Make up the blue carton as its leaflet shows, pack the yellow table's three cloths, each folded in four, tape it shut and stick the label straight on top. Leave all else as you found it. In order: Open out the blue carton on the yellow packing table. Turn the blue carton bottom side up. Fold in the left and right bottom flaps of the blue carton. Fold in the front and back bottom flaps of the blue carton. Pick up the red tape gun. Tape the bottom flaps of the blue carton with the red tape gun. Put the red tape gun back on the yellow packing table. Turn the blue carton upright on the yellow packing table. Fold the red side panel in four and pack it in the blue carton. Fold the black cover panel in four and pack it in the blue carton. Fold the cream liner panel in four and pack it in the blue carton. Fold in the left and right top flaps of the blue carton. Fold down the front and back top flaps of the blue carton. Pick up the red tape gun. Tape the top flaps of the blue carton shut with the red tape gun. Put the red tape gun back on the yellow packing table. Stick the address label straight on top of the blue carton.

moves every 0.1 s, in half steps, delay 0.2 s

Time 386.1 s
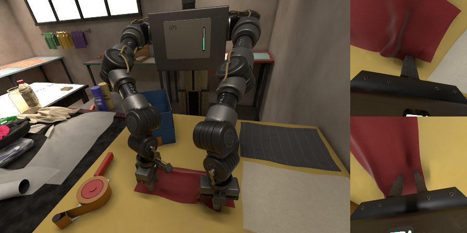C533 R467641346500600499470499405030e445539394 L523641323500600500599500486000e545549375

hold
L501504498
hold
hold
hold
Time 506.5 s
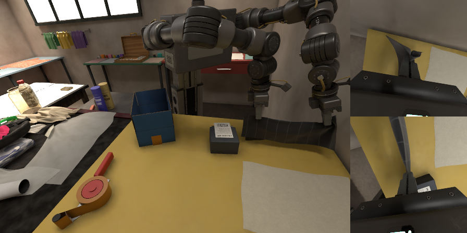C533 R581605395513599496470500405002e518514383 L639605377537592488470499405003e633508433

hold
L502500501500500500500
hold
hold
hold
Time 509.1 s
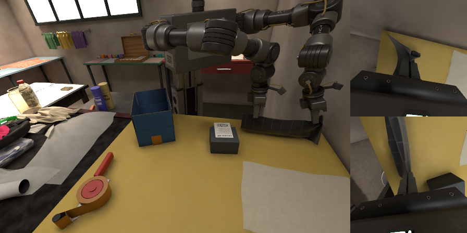C533 R588617412505600498470500405002e533523393 L646618395533594490470500405003e649515442

R491514474 L491514474
R491512474 L491512474
R490512476e490500493 L491512474
R490514476 L490514476
R493512475 L492514477
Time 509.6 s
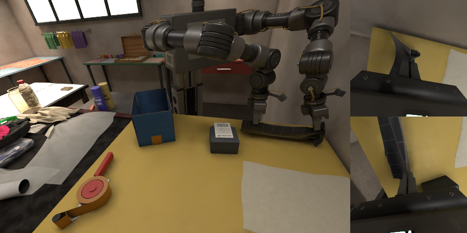C533 R586621406505600498470500405002e530525390 L644621388533594490470500405003e644519437

R493514475 L492514477
R492514477 L492514477
R492516477 L492516477
R492518477 L493516475
R492518480 L494518478
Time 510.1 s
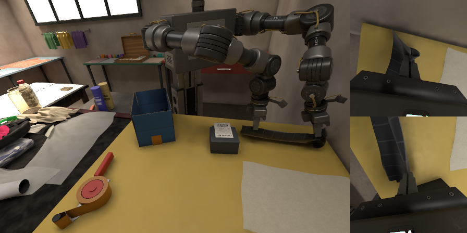C533 R584625400505600498470500405002e528527389 L642625382533594490470500405003e638523434

R492518480 L494518478
R494518478 L494518478
R494520478 L492518480
R492520480 L492520480
R492520480 L492520480
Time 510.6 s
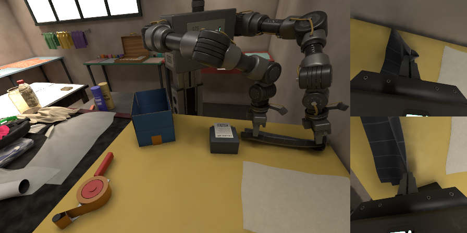C533 R582630393505600499470500405002e526530387 L640630376533594490470500405003e632529431

R493520483 L493520483
R494522484 L494520484
R496522485 L496522485
R495522487 L496524485
R495524487 L496524485
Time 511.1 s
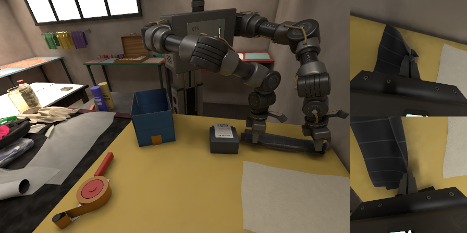C533 R581635389505600499470500405002e525534387 L639635372533594490470500405003e626535428

R495522487 L495522487
R497514490 L497514490
hold
hold
hold
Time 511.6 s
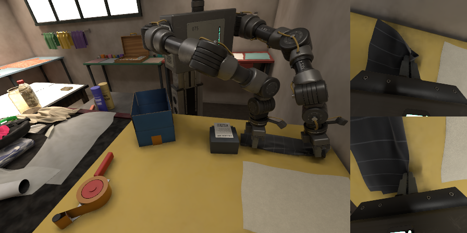C533 R580639387505600498470500405002e524536387 L638639369533594490470500405003e620541427

hold
hold
R499504502502500501515 L500496500500500500515
R499502502502498501528 L503492500502500501528
R500498503 L503490500
R500494503 L500492500
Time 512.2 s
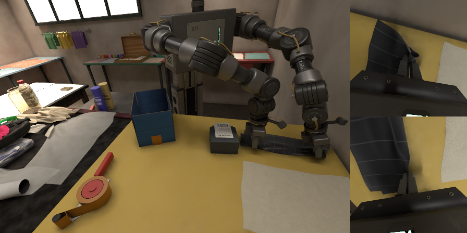C533 R580639387505600499471501404011e525536387 L638639369533594490470500405023e621540427

R500492500 L499492502
R500490500 L499490502
R500476503 L500476503
R501460506 L503460507
R503450507 L504448508
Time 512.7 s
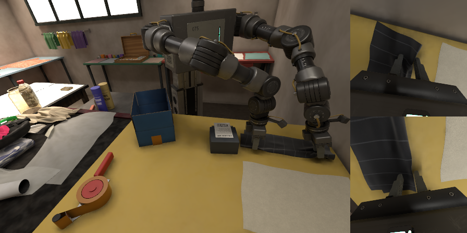C533 R580636387505600499471500404030e524534387 L638636369533594490470500405031e622537427

R501448508 L501450508499496502522
R496460512500502500500 L495466511498486503500
R491474516500506500500 L489482512498474506500
R488482516500506500500 L485492514497468508500
R488482516500506500500 L485492514497466508500
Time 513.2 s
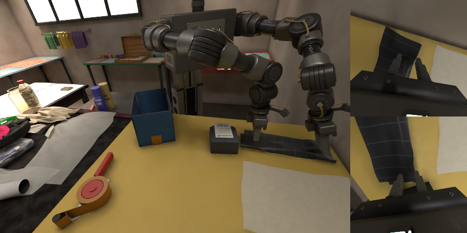C533 R579626390505600499469500405030e522527385 L637626371531595492479498402052e627529428

R486482517502506501500 L487492515497466508500
R486482520502506501500 L486492517497466508500
R487480518 L485492514495466507500
R488480516500504500500 L483492513497468508500
R488482516500506500500 L485492514497468508500
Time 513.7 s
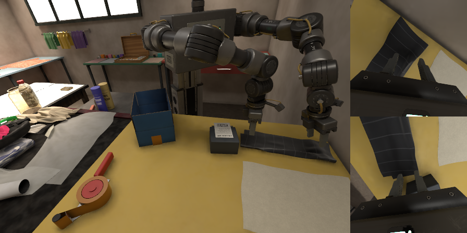C533 R576621394505600499465501406030e520524383 L634624375527596497510494401053e629529429

R487482518500506500500 L485492514497466508500
R487482518502506501500 L484492516497466508500
R487482518502506501500 L485492514497466508500
R487482518500506500500 L485492514497466508500e509488504
R487480518500506500500 L483492513495468507500e511484505
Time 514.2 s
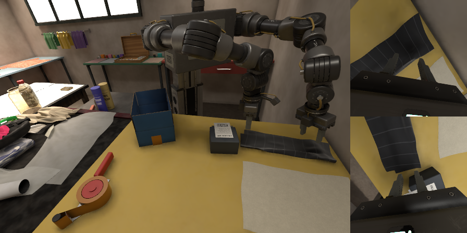C533 R573616398505600499460501408030e517521382 L630622379520598501539493408053e631528430

R487480518500506500500 L482490514495468507500e514482505
R487480518500506500500 L485490514497466508500e514486505
R487482518500506500500 L485492514497466508500e515494506
R487482518502504501500 L485492514497466508500e519496508
R488480516502504501500e497494500 L485490511496468509500e520490510
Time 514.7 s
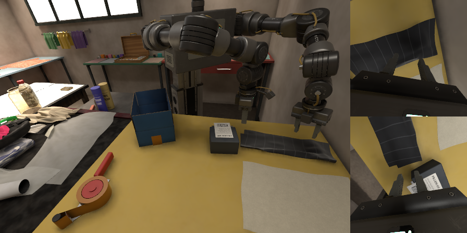C533 R569612403505600498455501411030e515518381 L626620382514599503564493424053e634525432

R487482518500506500500e497482500 L486490512496468509500e518486513
R487482518500506500500 L483490513497468508500
R487480518500506500500 L482490514497466508500
R488482516502506501500 L483492513497466508500
R488482516502506501500 L486492512497466508500
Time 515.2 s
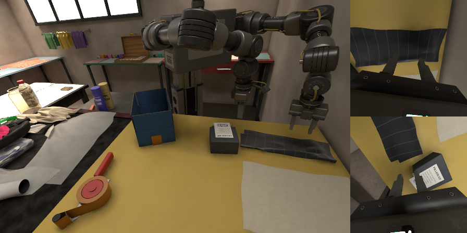C533 R566607407505600498451501413030e514514381 L621617385506600502584496446053e639523434

R487482518500506500500e496480502 L486492512497468508500e520494510
R488482516500504500500e498474503 L485492511495470507500e516486512
R492488511500502500500e499478504 L490494507497480505500e511488505
Re500496500
hold
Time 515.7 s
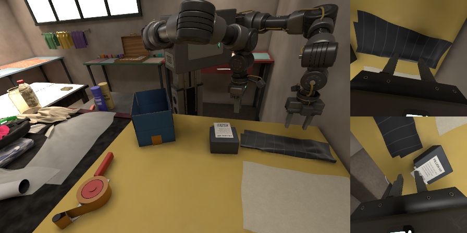C533 R564602411505600498447501415030e514509382 L618615388500600500595500470053e644522437

L500500500
L500500500
L498510503
L494532508500502500500
L490552510501506498500
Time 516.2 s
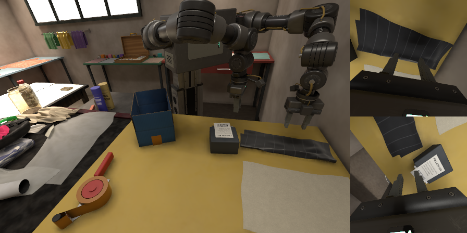C533 R564602411505600499447501415030e514509382 L618616388500600500596500470053e644522437

L491558509501506498500
L490558507500506500500
L490556510500506500500
L492552511
L497542505
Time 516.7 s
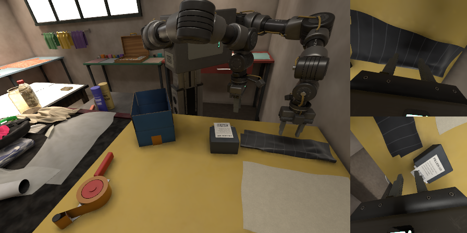C533 R564602411505600499447501415030e514509382 L615630390500600501594500466053e642531436

L500536500
L500532500
L500524500
L499512502
hold
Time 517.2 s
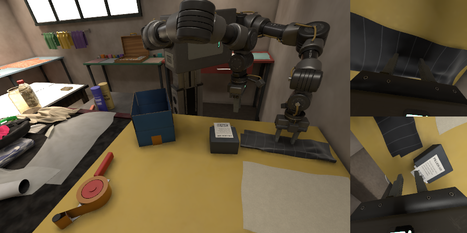C533 R564602411505600499447501415030e514509382 L615639391500600501594500465053e640538436

hold
hold
L500502500
L500506500
L500510500
L500510500
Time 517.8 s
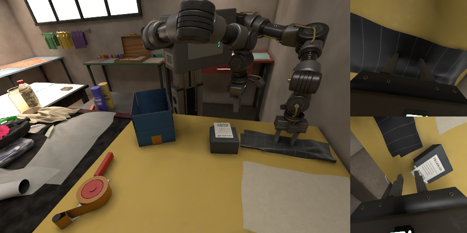C533 R564602411505600499447501415030e514509382 L615640391500600501594500465053e640538436

L500508500
L500508500
R500500500
hold
hold
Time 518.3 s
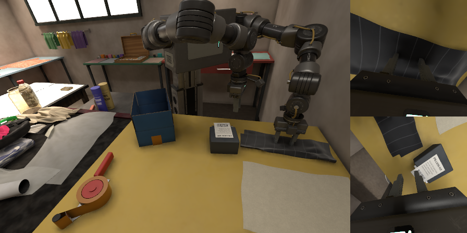C533 R563602411505600498447501415030e514509382 L615641391500600500594500465053e640539436

L500506500
hold
hold
L500506500500500500490
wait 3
L502506501500500500490
L500506500500500500490
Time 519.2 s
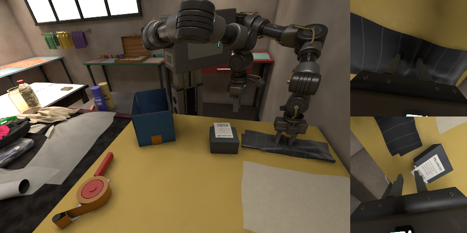C533 R563602411505600499447501415030e514509382 L615641391500600500594500465043e640539436

hold
hold
L502506501500500500490
L502506501500500500490
hold
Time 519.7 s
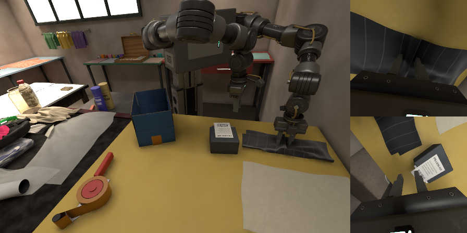C533 R563602411505600499447501415030e514509382 L615641391500600500594500465024e640539436

hold
L502506501500500500490
L500508500500500500490
L500506500500500500490
hold
L500506503502500501503
hold
L502508501500500500494
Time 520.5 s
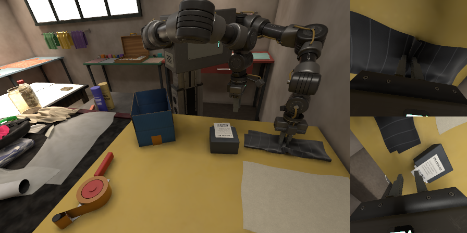C533 R563602411505600499447501415030e514509382 L615641391500600500594500465014e640539436

hold
L500506503
hold
L499506502502500501495
L499506502503500500495
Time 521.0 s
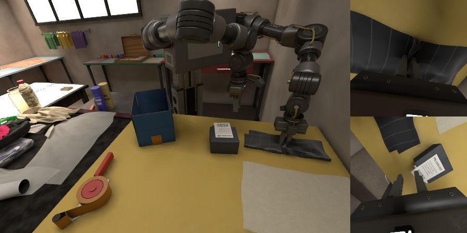C533 R563602411505600499447501415030e514509382 L615641391500600500594500465010e640539436

hold
L499506502500500500500
hold
hold
hold
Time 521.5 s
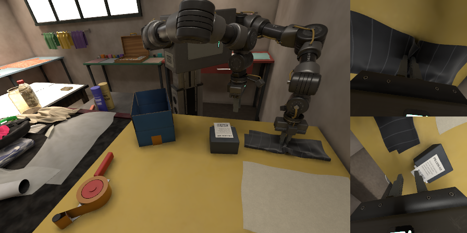C533 R563602411505600499447501415030e514509382 L615641391500600500594500465008e640539436

hold
L500500500
L500500503
L500498503
L499494502
L500490500
L500488500
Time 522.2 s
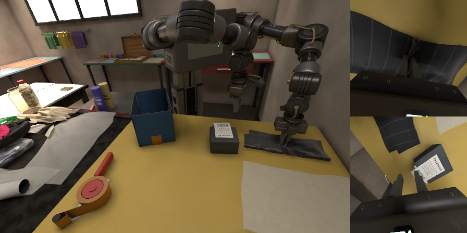C533 R564602411505600499447501415030e514509382 L615641391500600500594500465008e640539436

L500480500
L500474500
L500468500
L500466500
L498466499
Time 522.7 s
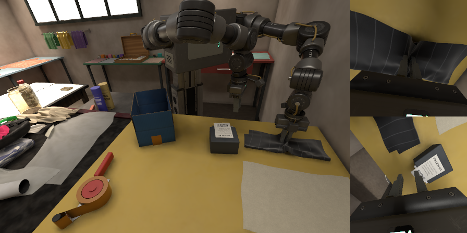C533 R564602411505600499447501415030e514509382 L615636391500600500594500465008e642535436

L500468500
L500468500
L500468500
L500466500
L500468500
